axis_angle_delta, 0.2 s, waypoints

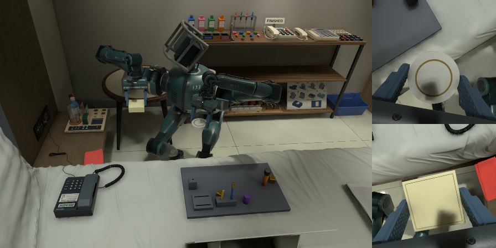R 389 -160 835, 24 12 -96, 46 -89 0, 74. L 387 163 809, 24 -7 -97, -31 -95 -1, 73. Base. Camera 1396 423 1547, -77 -25 -59, -33 94 4

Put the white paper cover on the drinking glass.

right position: 0.0 0.0 0.0; gripper: 7.2
left position: 0.0 0.0 0.0; gripper: 7.2
base: 0.0 -0.2 -1.4
